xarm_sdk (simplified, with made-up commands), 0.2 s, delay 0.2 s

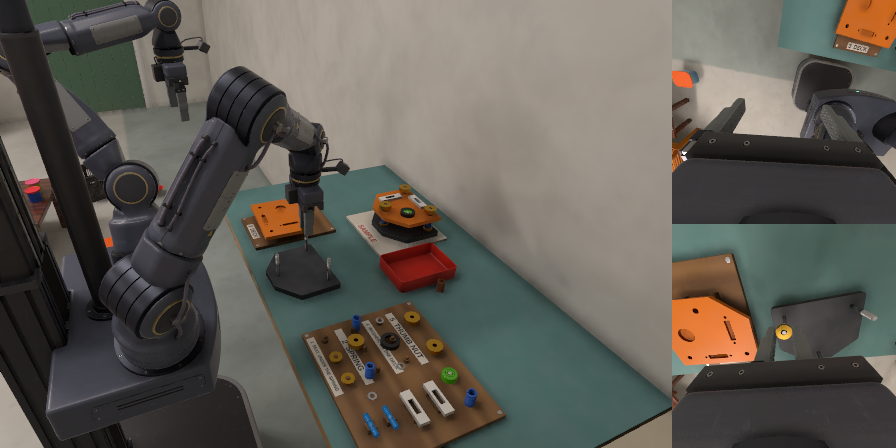R 417 27 76, 0 0 -100, -4 -100 0, 23. L 203 382 276, 0 0 -100, 10 -100 0, 110. Base. Camera 107 -821 663, 35 77 -54, 91 -40 2
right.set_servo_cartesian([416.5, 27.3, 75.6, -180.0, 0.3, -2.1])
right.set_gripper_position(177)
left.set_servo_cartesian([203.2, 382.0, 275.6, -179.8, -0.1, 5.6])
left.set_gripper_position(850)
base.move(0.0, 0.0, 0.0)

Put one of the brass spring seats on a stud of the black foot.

right.set_servo_cartesian([415.9, 27.1, 41.0, -180.0, 0.3, -2.0])
right.set_gripper_position(131)
left.set_servo_cartesian([202.8, 382.0, 275.6, -179.8, -0.1, 5.6])
